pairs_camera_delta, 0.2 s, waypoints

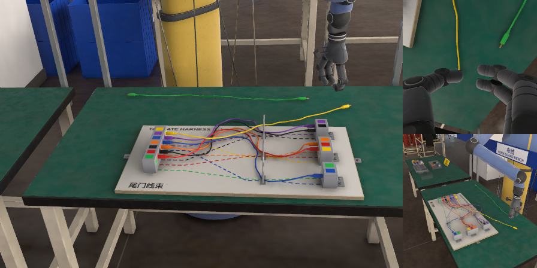R 480 -175 1745, 6 85 53, -27 -50 82, 24, tips 0 -24 158, 15 23 160, -15 23 160. Base. Camera 882, -6 -85 -52

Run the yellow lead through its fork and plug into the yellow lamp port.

position x=+19 y=+7 z=+12 rotation rx=-0.3 ry=+0.0 rz=-0.5 thumb thumb_x=+0 thumb_y=+0 thumb_z=+0 index index_x=+0 index_y=+0 index_z=+1 middle middle_x=+0 middle_y=+1 middle_z=+0 | base forward=+0 left=+0 turn_left=+0.0
